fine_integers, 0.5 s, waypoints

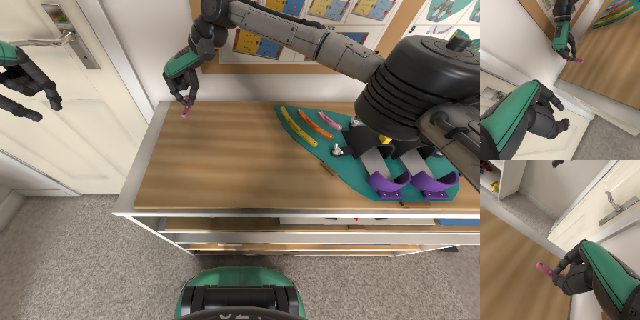R 577 145 88, 1 3 -100, 4 100 3, 0, tips 15 38 124, 17 54 125, 7 45 64, -9 41 57, -22 41 51. L 422 345 186, 0 0 -100, -85 52 0, 8, tips 15 -30 124, 16 -63 126, 7 -44 74, -10 -40 66, -21 -39 60. Base. Head 0 43. Camera 172 1 387, 57 0 -82, 0 -100 0
57662,14477,8760,573,31281,519,0,1489,3840,12371,1681,5442,12492,670,4467,6367,-949,4122,5655,-2175,4082,5134,42244,34521,18567,15379,-27392,-78,770,1519,-3034,12436,1576,-6258,12566,662,-4351,7428,-982,-3978,6615,-2106,-3928,5974,0,0,0,-3,7479

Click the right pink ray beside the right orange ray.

57543,2070,9421,2323,31260,503,16,1620,4810,12048,1827,4456,12106,672,4494,6232,-1003,4175,5614,-2132,4061,5167,42239,34404,18612,15241,-27481,-28,649,1539,-3028,12458,1569,-6261,12567,657,-4380,7353,-985,-3979,6628,-2155,-3916,5915,0,11,4,-4,7459
